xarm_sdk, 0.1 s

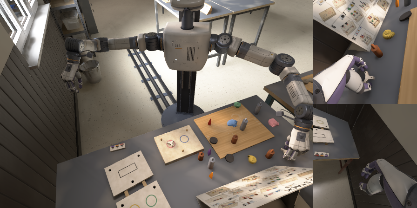R 540 -531 278, 0 0 -100, 98 -21 0, 18, tips 15 30 124, 24 63 125, 7 64 125, -10 41 66, -22 39 60. L 589 561 15, 0 0 -100, -99 17 0, 43, tips 15 -18 125, 24 -76 125, 6 -76 125, -10 -40 66, -21 -39 60. Base. Camera 1166 91 878, -67 -21 -71, -21 97 -8
right.set_servo_cartesian([540.2, -530.5, 278.1, -179.9, 0.2, 78.1])
right.set_gripper_position(162)
right.move_thumb(14.9, 30.2, 124.3)
right.move_index(23.8, 63.3, 125.3)
right.move_middle(6.6, 63.6, 125.0)
right.move_ring(-10.2, 40.6, 66.2)
right.move_little(-21.7, 39.0, 59.6)
left.set_servo_cartesian([589.3, 561.4, 15.3, 179.9, -0.1, -99.5])
left.set_gripper_position(380)
left.move_thumb(14.6, -17.7, 124.5)
left.move_index(24.0, -75.6, 125.2)
left.move_middle(5.9, -75.7, 125.3)
left.move_ring(-10.1, -39.9, 66.1)
left.move_little(-21.1, -39.2, 59.8)
base.move(0.0, 0.0, 0.0)

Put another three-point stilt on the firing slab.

right.set_servo_cartesian([539.9, -530.5, 278.3, -179.9, 0.2, 78.1])
right.set_gripper_position(160)
right.move_thumb(14.9, 29.7, 124.2)
right.move_index(23.8, 63.9, 125.0)
right.move_middle(6.6, 64.2, 125.0)
right.move_ring(-10.2, 40.9, 65.7)
right.move_little(-21.4, 38.9, 59.7)
left.set_servo_cartesian([589.1, 561.1, 15.6, 179.9, 0.0, -99.6])
left.set_gripper_position(324)
left.move_thumb(14.6, -23.7, 124.5)
left.move_index(24.0, -69.6, 125.2)
left.move_middle(5.9, -69.7, 125.3)
left.move_ring(-10.2, -39.8, 66.0)
left.move_little(-21.6, -39.5, 59.1)
